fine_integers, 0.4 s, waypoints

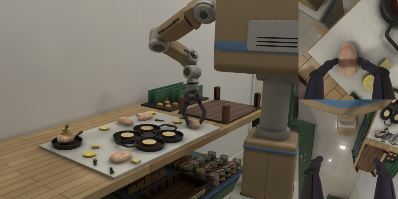R 283 29 536, 0 0 -100, 0 100 0, 126, tips 0 -74 146, 0 74 147. L 199 378 37, -20 -14 -97, -56 83 0, 45, tips 0 31 146, 0 -31 146. Base. Camera -1359 -126 544, 88 42 -24, 43 -90 0
28299,2935,53596,19,-31402,55,12610,0,-7438,14612,0,7362,14674,19935,37824,3675,8527,-27768,1073,4509,0,3079,14598,0,-3090,14631,0,0,0

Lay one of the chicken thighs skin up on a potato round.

28245,2934,53622,17,-31415,33,12610,0,-7436,14613,0,7360,14675,15355,38804,6951,15144,-25010,1885,3011,0,2538,14495,0,-2268,14475,6,-1,-4
